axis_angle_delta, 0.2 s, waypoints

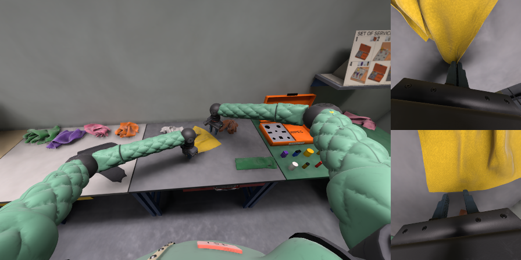R 833 -207 869, 0 0 -100, 75 67 0, 34. L 648 -13 838, 0 0 -100, -73 -68 0, 2. Base. Head -5 44. Camera 148 -9 1581, 71 -6 -70, -9 -100 0

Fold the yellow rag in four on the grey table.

right position: -0.1 0.2 -0.2; rotation: 0.08 0.01 1.00 0.6
left position: -0.2 0.2 -0.1; rotation: 0.08 0.18 -0.98 0.5; gripper: 0.0
base: 0.0 0.0 0.0
